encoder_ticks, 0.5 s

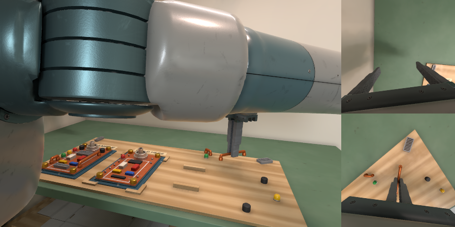R joints 79 65 -78 100 -94 93 90, 582 -448 60, 0 0 -100, -82 -57 -1, 7. L joints 93 23 -89 46 -90 92 -152, 804 274 112, 0 0 -100, 8 -100 0, 128. Torso joints 663. Base. Camera -135 -332 328, 97 13 -20, 14 -99 3
2952,2782,1161,3185,976,3102,3076,7,3102,2312,1031,2576,1029,3100,319,128,663,0,0,2048

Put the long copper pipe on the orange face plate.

2973,2719,1178,3341,1005,3153,3068,0,3101,2312,1030,2576,1029,3100,319,128,664,0,0,2048
